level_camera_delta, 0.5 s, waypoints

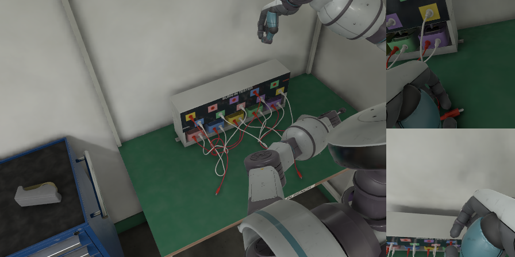R 197 647 1017, -27 94 -20, -11 17 98, 6, tips 24 39 133, 26 78 135, 9 54 93. L 458 1191 1049, 23 96 18, 71 -3 -71, 7, tips 24 -39 133, 26 -78 135, 9 -55 92. Base. Camera 1190, -6 73 68, 100 8 0

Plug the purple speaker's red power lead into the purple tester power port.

R500501500500500500501t500499500i500500500m500500500 L501500499500501500494t500496500i500505500m500501499 B500500500
